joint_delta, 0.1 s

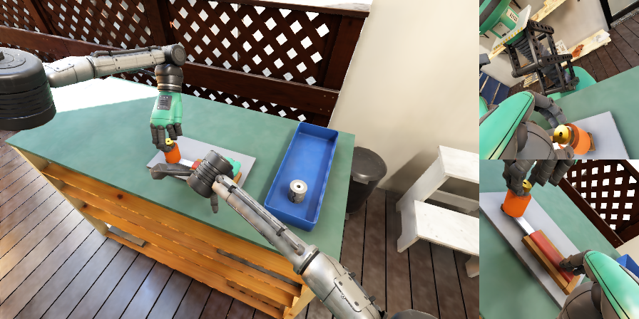R joints 70 4 -86 82 33 -64 55, 495 165 47, 1 1 -100, 87 49 2, 96, tips 15 -12 123, 21 106 124, 4 107 125, -13 107 122, -28 104 102. L joints 92 36 -102 38 117 -109 -150, 517 357 98, -1 1 -100, 89 46 -1, 35, tips 15 -21 124, 24 -71 125, 7 -71 125, -10 -40 59, -22 -41 52. Torso joints 238. Base. Camera 235 -81 541, 56 38 -74, 56 -83 -1

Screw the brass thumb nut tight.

R499497500492509499494500t500500500m500498501 L496509510502512509534501t500500500i500499500m500499500r500500503l501502506 B500500500
